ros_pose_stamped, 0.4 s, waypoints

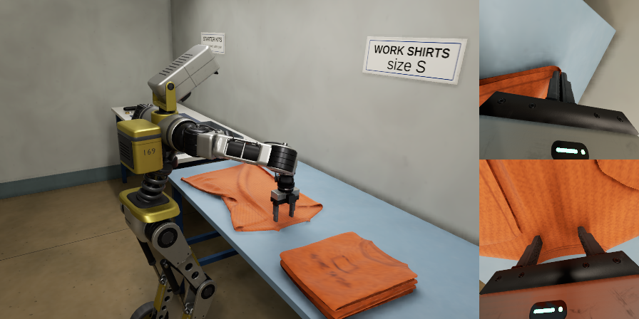R 394 -319 15, 0 0 -100, 99 -12 0, 70. L 688 260 32, 69 -9 -72, 71 -8 70, 2. Base. Camera -541 -1208 724, 58 74 -34, 79 -61 2
right_pose: {position: {x: 0.3942, y: -0.3194, z: 0.0147}, orientation: {x: 0.749, y: 0.662, z: 0.000, w: 0.001}}
right_gripper: {position: 0.0701}
left_pose: {position: {x: 0.6881, y: 0.2603, z: 0.0319}, orientation: {x: 0.693, y: 0.615, z: 0.247, w: 0.283}}
left_gripper: {position: 0.0023}
base: {forward: 0.0000, left: 0.0000, turn_left: 0.000}

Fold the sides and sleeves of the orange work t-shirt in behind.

right_pose: {position: {x: 0.3964, y: -0.3177, z: 0.0287}, orientation: {x: 0.749, y: 0.662, z: 0.000, w: 0.001}}
right_gripper: {position: 0.0601}
left_pose: {position: {x: 0.6888, y: 0.2602, z: 0.0312}, orientation: {x: 0.694, y: 0.616, z: 0.245, w: 0.280}}
left_gripper: {position: 0.0001}
